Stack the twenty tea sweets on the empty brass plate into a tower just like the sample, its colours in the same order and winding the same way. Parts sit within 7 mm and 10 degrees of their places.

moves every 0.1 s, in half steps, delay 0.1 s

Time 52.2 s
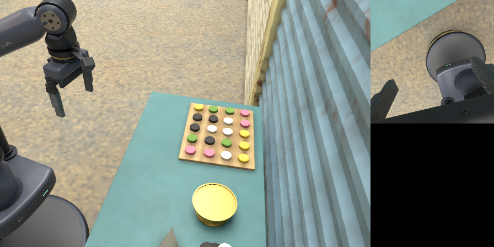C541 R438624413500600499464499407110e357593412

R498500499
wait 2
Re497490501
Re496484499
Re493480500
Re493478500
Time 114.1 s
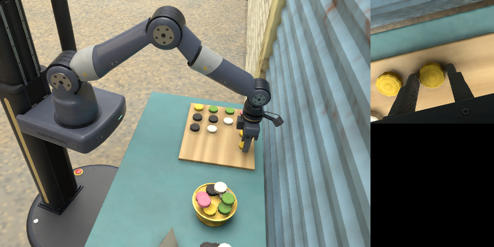C541 R565692447500600500492500400042e493588455

hold
R498498499500500500492
hold
R498496499
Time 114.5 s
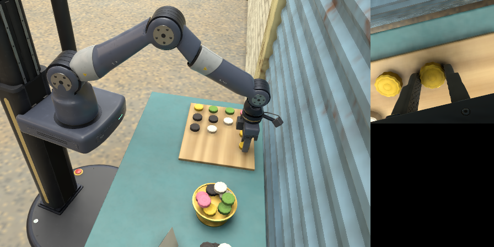C541 R565692447500600500492500400036e493588455

R495482490
R487464475501500498497
R477456454500496500500
R470454435500494500500
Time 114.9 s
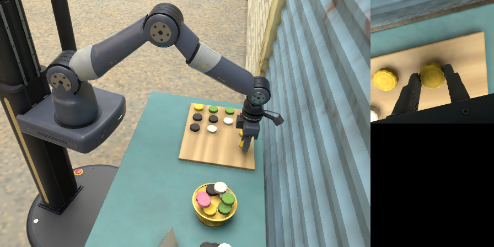C541 R564687443500600500492500400036e491586454

R467456422500492500500
R463460414500492500500
R461464413500492500500
R461468413500492500500
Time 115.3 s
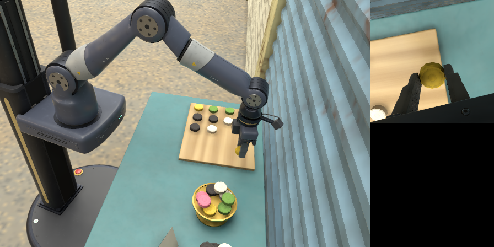C541 R556677424500600500499500400036e483577444

R462470411500492500500
R462472408500492500500
R461478410500492500500
R461482410498492499500
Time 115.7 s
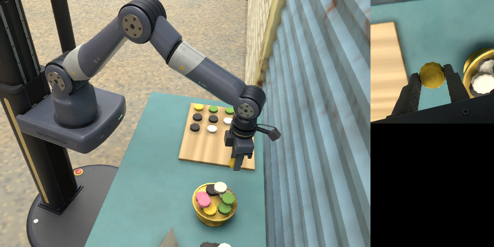C541 R548672406500600501504501400036e479575438

R461484410497492501500
R461490410499492502500
R462498411500492500500
R463504417500492500500
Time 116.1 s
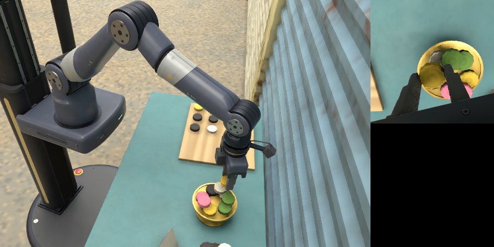C541 R539670383500600500511500401036e474577426

R471510434500494500500
R479514451498494499500
R487508475
hold
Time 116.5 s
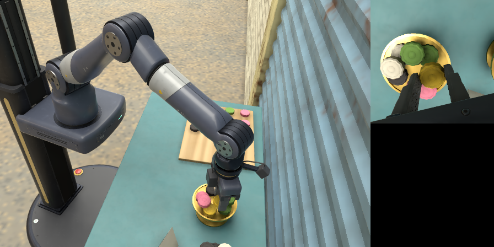C541 R535673373500600500515500401036e473579420

R499498502
hold
hold
hold
R497512501
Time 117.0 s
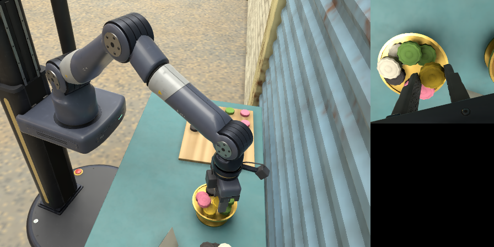C541 R535672372500600500515500401036e472579420

R498526499
R498528499
R499520502
R497510501
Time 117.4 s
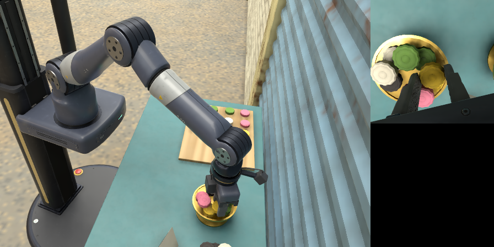C541 R535678372500600500515500401036e474582419

R497504501500500500507
hold
hold
hold
hold
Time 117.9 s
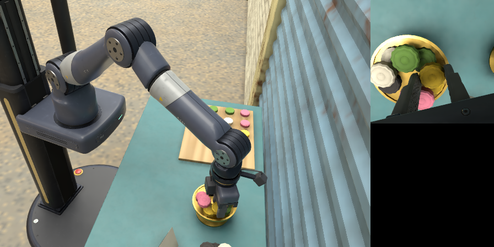C541 R535679372500600500515500401036e474582419

hold
R499494502500500500505
R498474503
R498452506
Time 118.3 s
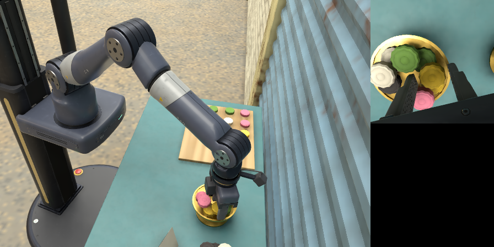C541 R535679372500600500515500401048e474582419

R495430518
R494418534
R490428560500498500500
R486450584
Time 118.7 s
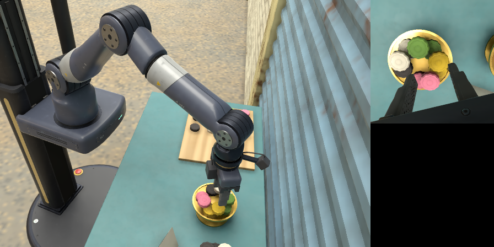C541 R534665376500600500515500401048e470575424

R485476600
R483498603
R482516605
R484526602502498501500
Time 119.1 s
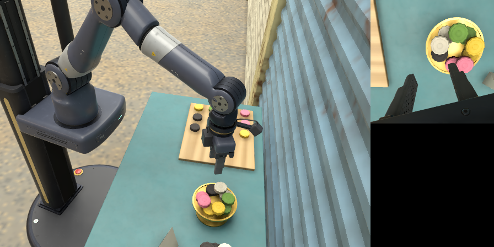C541 R531659397500600499516499401048e464563436

R485532600
R485536597
R485540597
R485542600
